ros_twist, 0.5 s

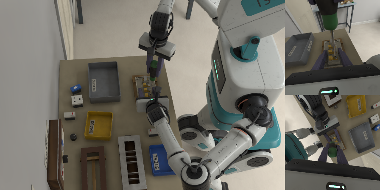R 387 -21 193, 1 0 -100, 87 -49 0, 29. L 402 -48 29, 9 -85 -51, -99 -11 0, 50. Base. Camera 510 872 1243, -6 -59 -80, -100 2 5

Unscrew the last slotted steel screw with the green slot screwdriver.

right_twist: {linear: {x: 0.002, y: 0.001, z: 0.000}, angular: {x: -0.01, y: -0.02, z: 2.20}}
right_gripper: {position: 0.000}
left_twist: {linear: {x: 0.000, y: 0.000, z: 0.000}, angular: {x: 0.00, y: 0.00, z: 0.00}}
left_gripper: {position: 0.050}
cmd_vel: {linear: {x: 0.000, y: 0.000}, angular: {z: 0.000}}
